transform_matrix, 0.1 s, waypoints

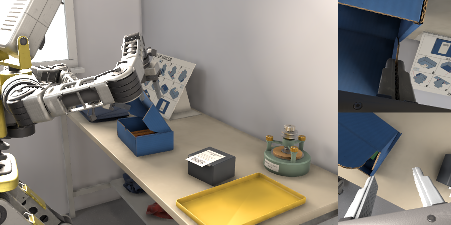R 476 -109 244, 31 11 -94, 72 -67 16, 54. L 471 148 134, 92 -1 -40, 1 100 0, 2. Base. Camera -28 -1355 612, 40 86 -31, 91 -42 0
right matrix: 0.616 0.725 0.310 0.476 0.733 -0.671 0.112 -0.109 0.289 0.158 -0.944 0.244; gripper: 0.054
left matrix: -0.396 0.009 0.918 0.471 0.006 1.000 -0.007 0.148 -0.918 0.003 -0.396 0.134; gripper: 0.002
base: 0.000 0.000 0.000

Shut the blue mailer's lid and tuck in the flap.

right matrix: 0.306 0.937 0.168 0.501 0.944 -0.322 0.075 -0.092 0.124 0.136 -0.983 0.273
left matrix: -0.409 0.008 0.912 0.472 0.002 1.000 -0.008 0.148 -0.912 -0.001 -0.409 0.133; gripper: 0.000
